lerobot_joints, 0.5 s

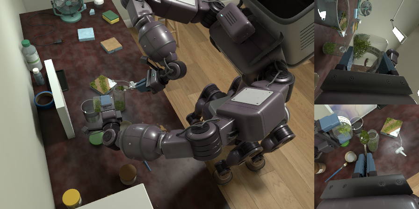R joints 143 46 -102 125 60 -101 -44, 656 -45 182, 70 -33 -64, -44 -90 -1, 7. L joints 123 48 -107 71 -145 -56 -33, 811 -33 151, -12 -99 -1, 3 -1 100, 63. Torso joints 77. Camera 927 663 1015, -28 -56 -78, -92 39 5
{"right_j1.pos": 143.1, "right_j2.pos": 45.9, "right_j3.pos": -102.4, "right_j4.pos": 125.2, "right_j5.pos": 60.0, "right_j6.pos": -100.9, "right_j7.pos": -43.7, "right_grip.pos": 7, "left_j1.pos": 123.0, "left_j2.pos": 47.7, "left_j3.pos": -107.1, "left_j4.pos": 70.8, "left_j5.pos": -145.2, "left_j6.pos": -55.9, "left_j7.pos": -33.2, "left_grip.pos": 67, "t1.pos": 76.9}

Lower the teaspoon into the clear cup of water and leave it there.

{"right_j1.pos": 143.8, "right_j2.pos": 53.6, "right_j3.pos": -98.4, "right_j4.pos": 122.2, "right_j5.pos": 75.2, "right_j6.pos": -91.8, "right_j7.pos": -50.0, "right_grip.pos": 0, "left_j1.pos": 123.0, "left_j2.pos": 47.7, "left_j3.pos": -107.0, "left_j4.pos": 70.9, "left_j5.pos": -145.2, "left_j6.pos": -55.8, "left_j7.pos": -33.2, "left_grip.pos": 60, "t1.pos": 76.7}
